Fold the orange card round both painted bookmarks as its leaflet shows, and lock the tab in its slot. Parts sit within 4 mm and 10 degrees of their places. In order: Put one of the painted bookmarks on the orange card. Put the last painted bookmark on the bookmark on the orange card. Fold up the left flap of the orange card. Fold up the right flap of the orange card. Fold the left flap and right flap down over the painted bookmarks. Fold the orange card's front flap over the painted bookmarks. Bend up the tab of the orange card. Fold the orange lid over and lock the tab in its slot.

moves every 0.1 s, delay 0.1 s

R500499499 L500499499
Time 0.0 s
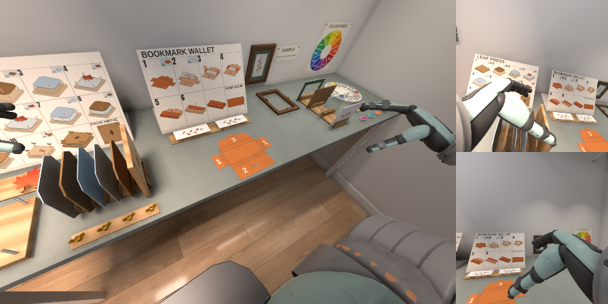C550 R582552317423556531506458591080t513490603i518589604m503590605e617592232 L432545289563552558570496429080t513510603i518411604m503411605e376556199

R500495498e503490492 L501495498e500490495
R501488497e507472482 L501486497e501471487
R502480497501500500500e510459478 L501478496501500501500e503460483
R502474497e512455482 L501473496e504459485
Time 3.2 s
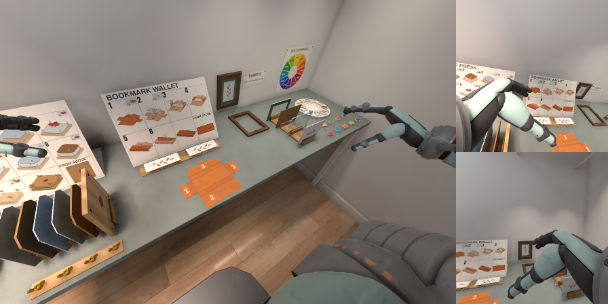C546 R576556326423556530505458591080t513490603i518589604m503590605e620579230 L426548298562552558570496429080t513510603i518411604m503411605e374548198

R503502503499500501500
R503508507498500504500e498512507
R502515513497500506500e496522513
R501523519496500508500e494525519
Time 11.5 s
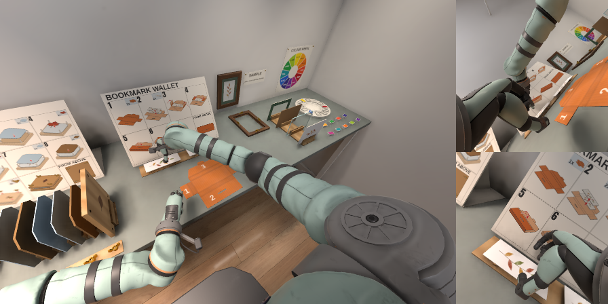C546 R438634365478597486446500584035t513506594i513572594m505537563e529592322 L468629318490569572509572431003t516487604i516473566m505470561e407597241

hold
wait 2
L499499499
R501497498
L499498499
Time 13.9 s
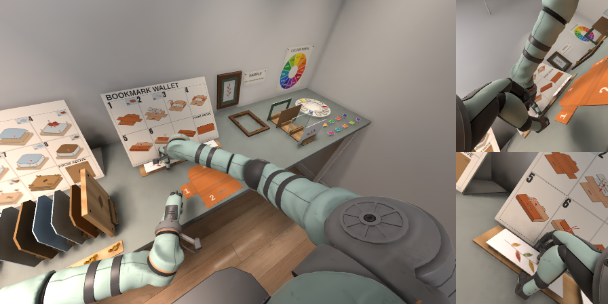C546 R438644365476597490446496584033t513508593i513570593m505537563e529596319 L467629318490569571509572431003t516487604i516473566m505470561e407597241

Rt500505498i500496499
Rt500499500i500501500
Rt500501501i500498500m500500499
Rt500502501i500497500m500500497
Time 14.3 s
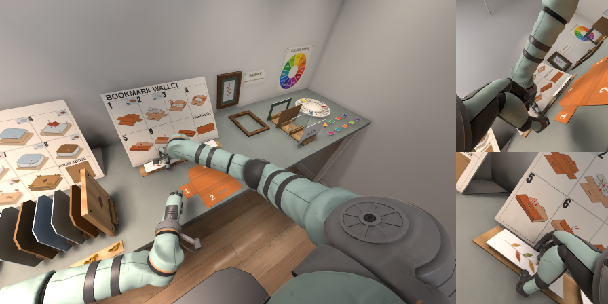C546 R438644365476597490446495584030t513510592i513568592m505537562e529596319 L467629318490569571509572431003t516487604i516473566m505470561e407597241

Rt500504499i500496499
Rm500500497
R501498499m500500497
R501496499t500505499i501495499
R500494499m500500497
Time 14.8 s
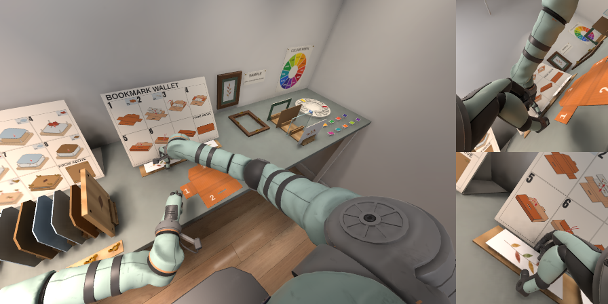C546 R438644365476597490446496584028t513511591i513567591m505537558e529596319 L467629318490569571509572431003t516487604i516473566m505470561e407597241

R500491498
R503485498
R506479497m500501498
R518477493
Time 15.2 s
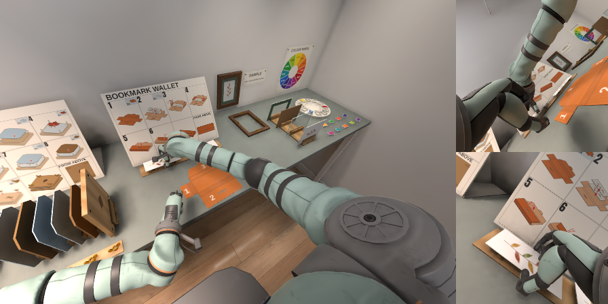C546 R439639365476597490446496584028t513511591i513568591m505537556e531596320 L467629318490569571509572431003t516487604i516473566m505470561e407597241

R532479489499499500500e536501507
R541484487498498500500
R544488486
R544492486498499500500
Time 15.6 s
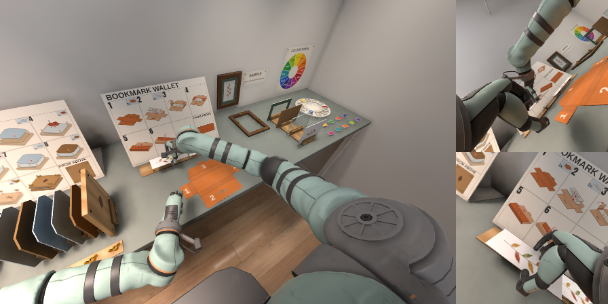C546 R453632360476596489445496584028t513512591i513568591m505538554e549597322 L467629318490569571509572431003t516487604i516473566m505470561e407597241

R544495486498498500500
R545498486498498500500
R545502485
R545505486498499500500
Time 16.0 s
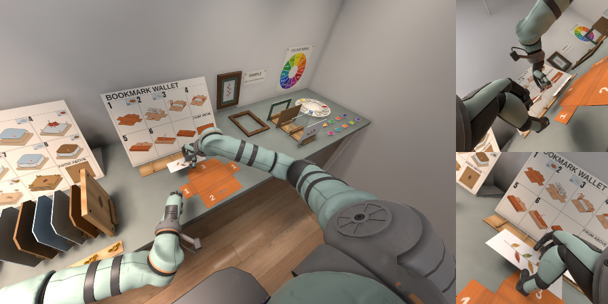C546 R472630355476596487444497583028t513512591i513568591m505538554e569597319 L467629318490569571509572431003t516487604i516473566m505470561e407597241

R544507486498498500500
R539511487498498499500
R531515490
R519514493499499500500
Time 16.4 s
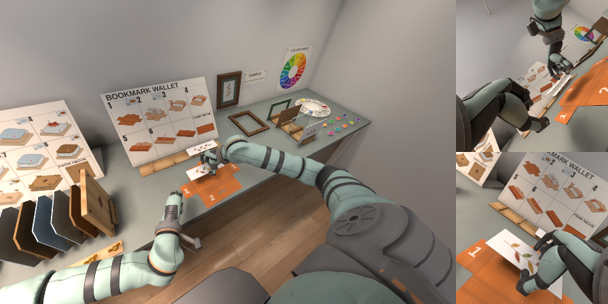C546 R489635350476596484442499581028t513512591i513568591m505538554e585595313 L467629318490569571509572431003t516487604i516473566m505470561e406597241

R508510496
R502505499
R500501499
hold
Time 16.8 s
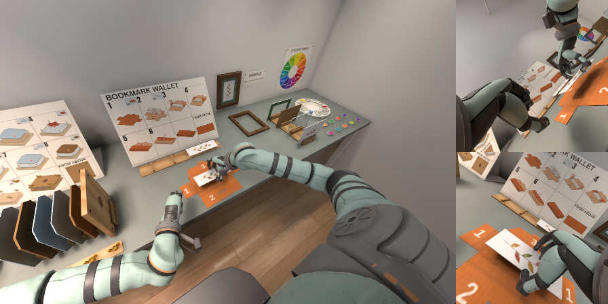C546 R493639349476596483441500581028t513512591i513568591m505538554e587595312 L467629318490569571509572431003t516487604i516473566m505470561e406597241

hold
R499503500
R498508501500501500500
R498509501
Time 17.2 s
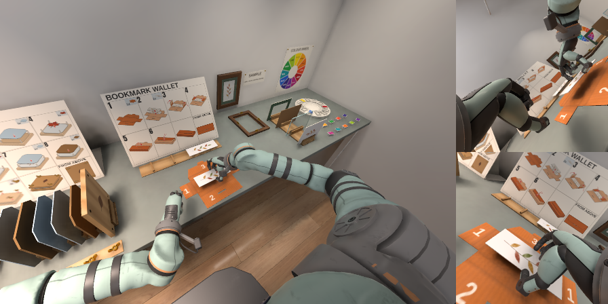C546 R493641349476596483442500581028t513512591i513568591m505538554e586596311 L467629318490569571509572431003t516487604i516473566m505470561e406597241

R499509500
R500508500
R500506499
R500503499
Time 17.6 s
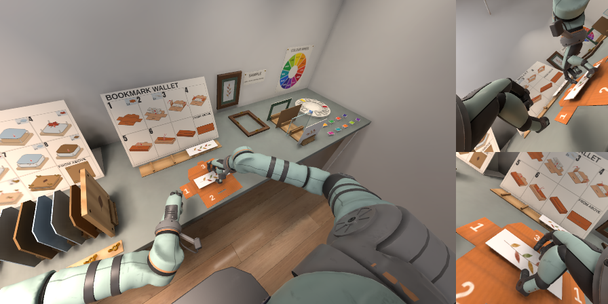C546 R493645350476596483442500581028t513512591i513568591m505538554e586598310 L467629318490569571509572431003t516487604i516473566m505470561e406597241

R500501499
hold
hold
hold
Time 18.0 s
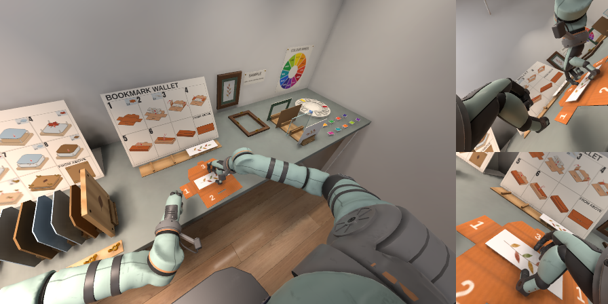C546 R493646350476596483442500582028t513512591i513568591m505538554e585599310 L467629318490569571509572431003t516487604i516473566m505470561e406597241

Rt500502500i500497500
R499497499t501500500i500499500
R499496499t499499500i500501500
R500496499t499498500i500502500
R500496499t499497501i500503501
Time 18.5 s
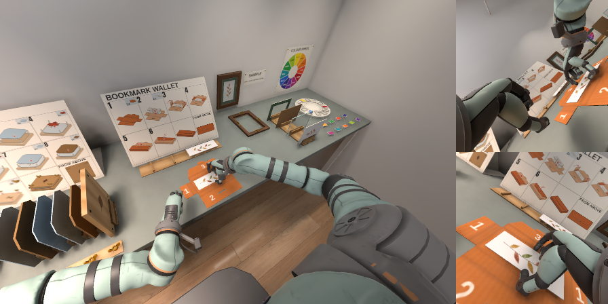C546 R493645350476596483442500582030t513511591i513568592m505538554e586598310 L467629318490569571509572431003t516487604i516473566m505470561e406597241

R500495498t500496503i500504503m500499503
R500492498m500500505
R500489499t500498501m500500505
R499482501m500500505
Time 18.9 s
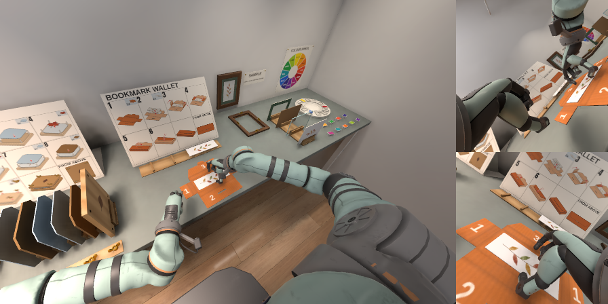C546 R493643350476596483442500582035t513507594i513572594m505537559e586597311 L467629318490569571509572431003t516487604i516473566m505470561e406597241

R497476505
R493472516501501500500
R489470529
R486475538502502499500m500500501
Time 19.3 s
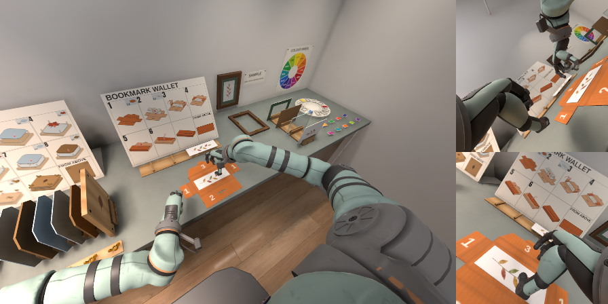C546 R490632357476596484443499582035t513507593i513572595m505537562e583592317 L467629318490569571509572431003t516487604i516473566m505470561e406597242

R484482543
R484490545502502500500
R484496546503502500500
R483500546503502500500
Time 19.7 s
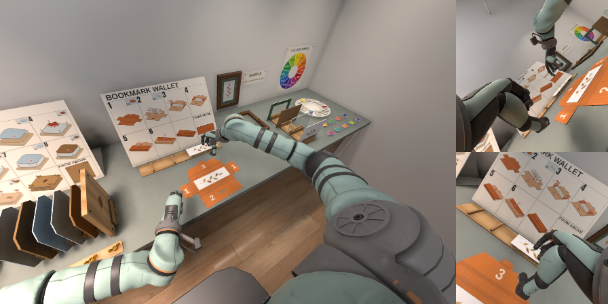C546 R483627377476596487445498583035t513507593i513572595m505537562e569589324 L467629318490569571509572431003t516487604i516473566m505470561e406597241

R484503542503502500500
R490508526
R496512510
R499508502
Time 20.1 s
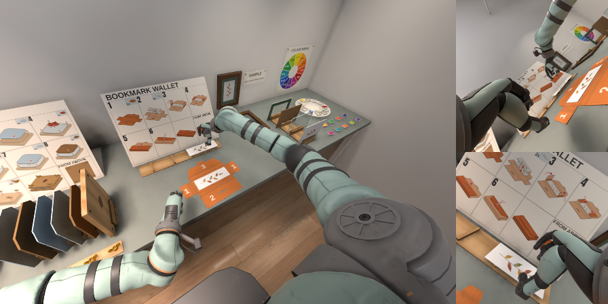C546 R478631390476596489446496584035t513507593i513572595m505537562e558588327 L467629318490569571509572431003t516487604i516473566m505470561e407597241

R500502499
hold
hold
hold
hold
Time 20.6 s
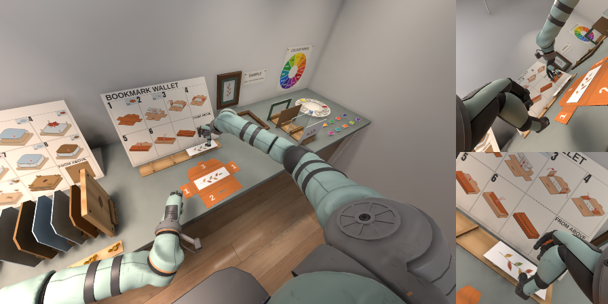C546 R478632390476597490446496584035t513507593i513572595m505537562e558589327 L467629318490569571509572431003t516487604i516473566m505470561e407597241

R500505499
R499513499
R498516499
R499516500
